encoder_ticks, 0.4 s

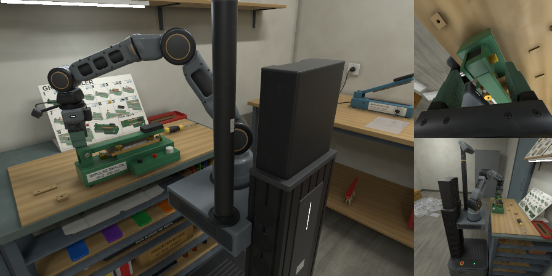R joints -50 23 86 0 70 -18, 370 376 160, 0 0 -100, 93 -36 0, 66. Torso joints 430. Base. Camera -452 576 467, 68 -62 -39, -68 -74 -2
1474,2315,3027,2047,2850,1838,66,430,0,0,2048

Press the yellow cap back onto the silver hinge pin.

1465,2310,3052,2047,2829,1633,94,430,0,0,2048
